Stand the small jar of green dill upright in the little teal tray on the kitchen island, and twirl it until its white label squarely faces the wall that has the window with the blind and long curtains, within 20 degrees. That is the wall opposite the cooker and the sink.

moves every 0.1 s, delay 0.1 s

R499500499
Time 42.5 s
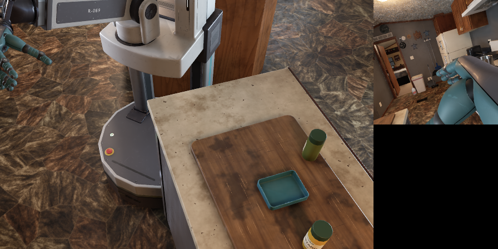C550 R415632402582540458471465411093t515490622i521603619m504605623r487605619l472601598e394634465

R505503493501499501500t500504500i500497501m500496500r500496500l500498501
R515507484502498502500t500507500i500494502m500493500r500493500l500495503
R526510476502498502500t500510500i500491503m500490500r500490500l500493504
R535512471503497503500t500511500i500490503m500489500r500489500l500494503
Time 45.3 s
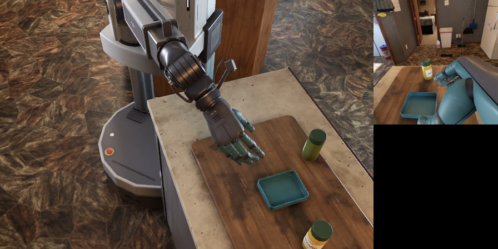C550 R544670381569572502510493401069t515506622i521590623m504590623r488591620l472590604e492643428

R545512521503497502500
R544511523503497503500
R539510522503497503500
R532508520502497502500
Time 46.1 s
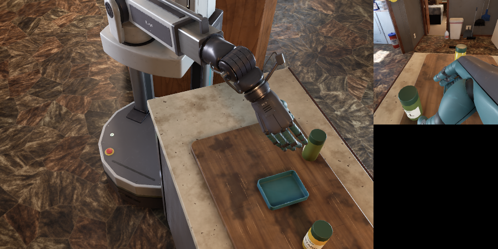C550 R572677396564576510517500401069t515506622i521590623m504590623r488591620l472590604e517647437

hold
hold
hold
R497499499
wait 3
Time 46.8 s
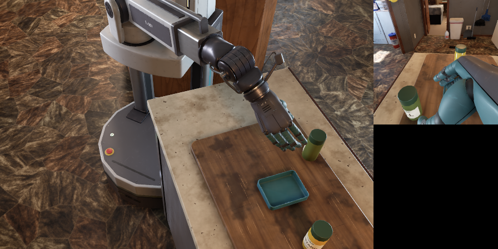C550 R571677396564576510517500401069t515506622i521590623m504590623r488591620l472590604e517646437

R506507498i500499500m500499500r500499500l500503499
R515515496t500504501i500498501r500497500l501500500
R521521497501500500500t500500501i500499500r500500499l500503499
R523523499t500503500i500496500m500496500r500497500l500499500
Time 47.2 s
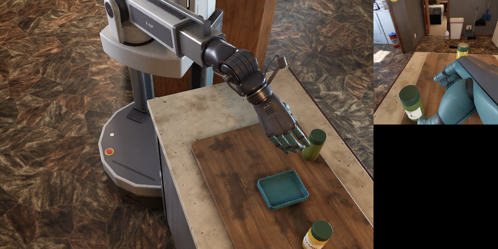C550 R574680395564576511517500401068t515506622i521589623m504589623r488590620l472592603e520649436

R523523501t500503500i500496500m500496500r500496500l500499501
R521521502t500505500i500495500m500494500r500494500l500496502
R517517503t500507500i500494500m500493500r500492500l500494502
R512512502t500509500i500491500m500491500r500491500l500492503
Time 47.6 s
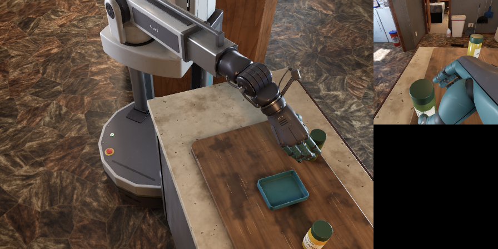C550 R585690395564576511517500401060t515510622i521584623m504585623r488586619l472591604e528657435

R506506501i500489500m500489500r500489500l500491503
R501501500t500506500i500490500m500495500r500490500l500492502
Rt500505500i500495500m500495500r500495500l500491502
Rt500499500m500498500r500496500l501495501
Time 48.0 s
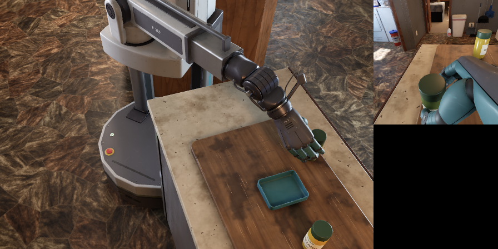C550 R588694396564576511517500401041t515518622i521573623m504574623r488574619l472581607e532660436

Rt500506498i500494499m500496499r500496500l501494501
Rt501518495i500487498m500494498l500494500
Rt502526492i500484497m500492498
hold
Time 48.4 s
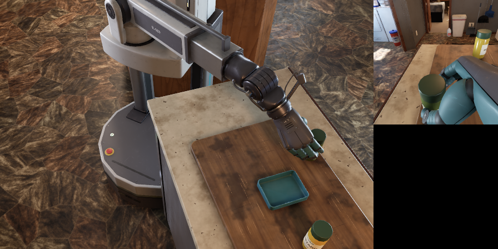C550 R588694396564576511517500401038t515519622i521571623m504572623r488569619l473573608e532660436

R499498500t503529490i499481496m500488497r500497500l500496500
R499489500500502500500m500487497r500494500l500494500
R497479497500504500500r500495500
R487474488500507500500t502526491i499483496m501489497r500496499
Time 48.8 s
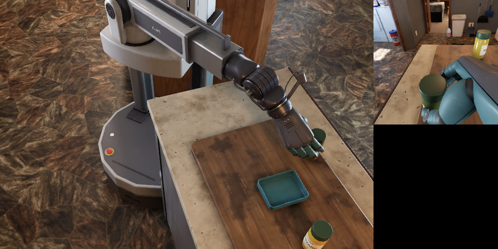C550 R588692396564576510516500401036t515520622i521570623m504571623r488566620l472567608e532658436

R477475476500510500500t501523494i499486497m501491498r500497499
R469485467500511499500t501518495i500489498m501493498
R465495462500511499500t500515497i500491499m500494499r500499500
R464501461500511500500t500512498i500492499m500495499r500501500
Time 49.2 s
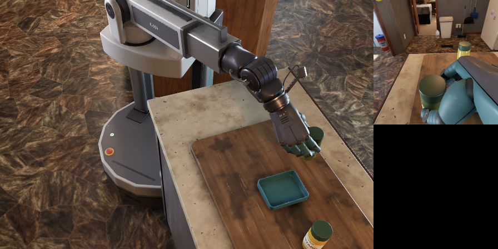C550 R580683387565576502503500400036t516519622i521569623m504570623r487564619l472564608e528651432

R465503462500512500500t500510498i499493499
R469504467499510500500t500509498i499494499m500496499r500499500
R476503473499508500500t500507499i500496499
R486502485500505501500r500499500
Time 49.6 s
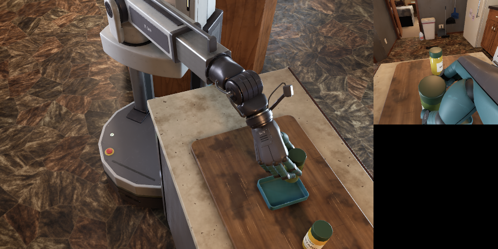C550 R567684371565576492487500401038t515517622i521569623m504570623r487564619l472564608e520652423

R494500495t501512498i500495499r500498500
Rt501517497i500493499m501496499r500498499
Rt502520495i499492498m501495498r500497499
R499500499500501499500
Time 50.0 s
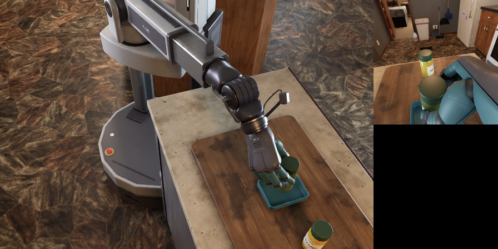C550 R563685367564576489483500401038t515517622i521569623m504570623r487563620l472564608e519652421

R499503500500505499500t501517496r500499500
R499507501500509500500t501518496i500490499
R500510502500513500500t501522494i500488498m500493498r501498499
R500512502500517500500t501523494i500487498m500492498r501497499
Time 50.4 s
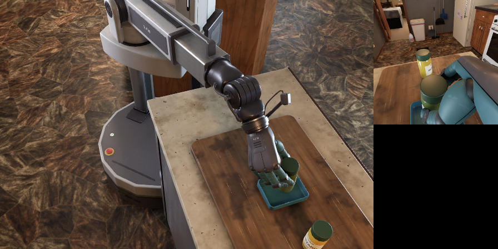C550 R563686367563576485476500403037t516518622i521569623m504571623r487563619l472564608e521653423

R499512502500518500500t500520495i499488498m500493498
R499511502500518500500t500518496i499490498r500499500
R499508501500518500500t500516496i499491498m501495498
R500505501500517500500t500513498i500493499m501495499
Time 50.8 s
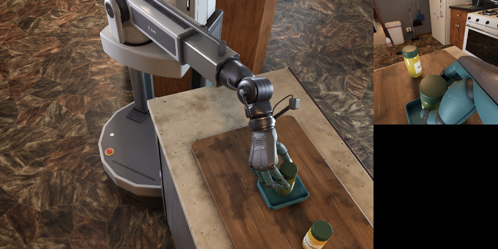C550 R563691367558576469453500412037t516518622i521569623m504570623r488563619l472564608e529658428

R500502501500518500500t500512498i500494499m500496499
R500501502500518500500i500493499
R501501502500517500500
R500501501501516500500t500509498i500495499m500497499r500499500
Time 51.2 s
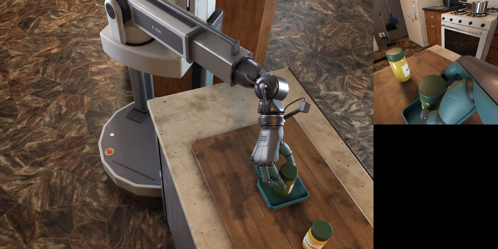C550 R563693368548575455432500427037t516518622i521569623m504570623r487563619l472564608e539659430

R500501500501513500500t500503500i500498500m500499500r500499500
R500501500500510500500t500499500i500501500m500501500r500501500
Rl500501500
Ri500501500m500501500r500502500l500502500
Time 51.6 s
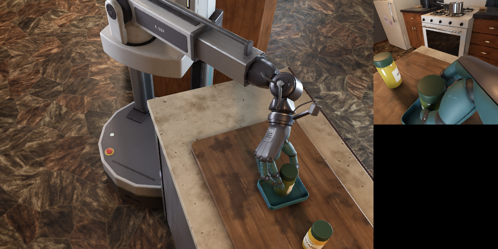C550 R563693368538576447419500442039t516516622i521570623m504571623r487563619l472564608e547659430

Rt500499500i500501500m500501500r500502500
Rt500497500i500503500m500503500r500504500l500504500
Rt500494500i500508500m500508500r500508500l501506500
Rt499493500i500512500m500510500r500514500l500514499
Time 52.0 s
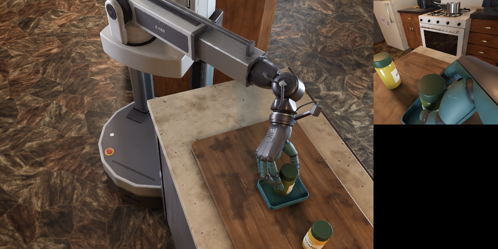C550 R563693368538576446418500442044t516514622i521573623m504573623r487567619l472567608e547659430

R499499500t499492500i500513500m500512500r500517500l500516498
R497495504t499492499i500512499m500511499r500517500l501513498
R494489509r500512500l500512497
R489480516t500498500l500508498
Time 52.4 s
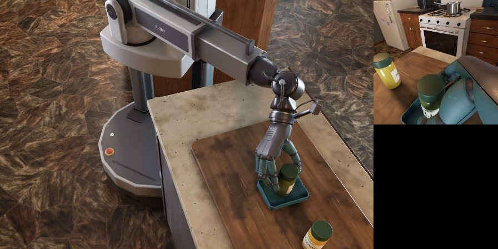C550 R563692369538576446418500442065t515506622i521586623m503586623r487584620l472583606e547659431

R486472522501501500500t500501500
R483466525
R482465524t500501500
R483468521
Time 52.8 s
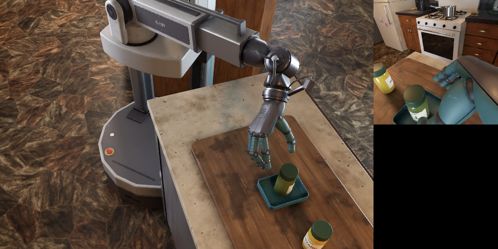C550 R558681377537576447418500443070t515505622i521590623m503589622r487590620l472590604e542649439

R486474517
R491484510
hold
hold
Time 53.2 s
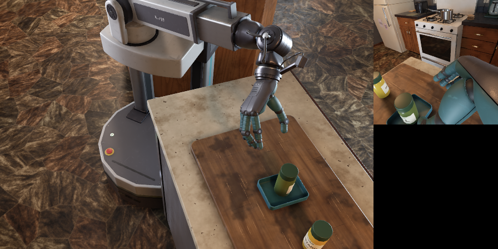C550 R552671385537576447418500443070t515505622i521590623m503589622r487590620l472590604e537641446

hold
hold
hold
hold
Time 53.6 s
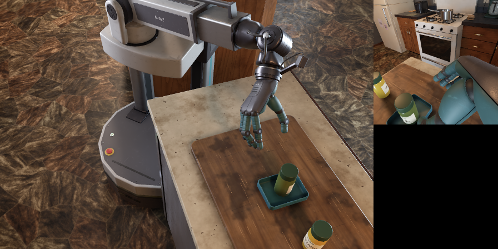C550 R553671385537576447418500443070t515505622i521590623m503589622r487590620l472590604e537640446

hold
hold
hold
hold
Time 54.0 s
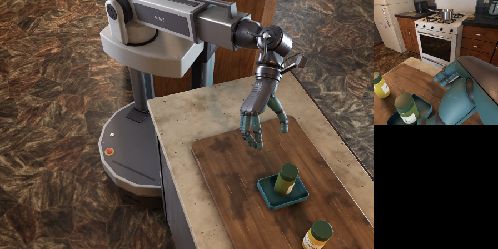C550 R553671385537576447418500443070t515505622i521590623m503589622r487590620l472590604e537640446

done
